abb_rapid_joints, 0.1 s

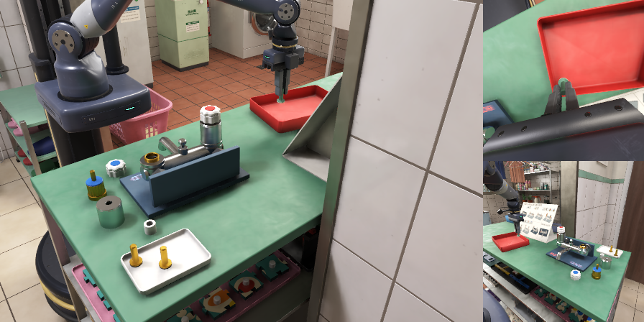R joints -42 58 48 0 74 45, 510 409 107, 0 0 -100, 6 100 0, 10. Torso joints 525. Base. Camera 1280 -358 552, -66 53 -54, 63 78 1
MoveAbsJ [-42.1,57.6,48.1,0.3,74.3,45.4], vmax, fine, tool0;
g_MoveTo 10.4;
Set_torso [525.4];
Set_base [0.0,0.0,0.0];

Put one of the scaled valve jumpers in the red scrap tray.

MoveAbsJ [-43.9,61.0,43.2,0.3,75.7,46.7], vmax, fine, tool0;
g_MoveTo 0.0;
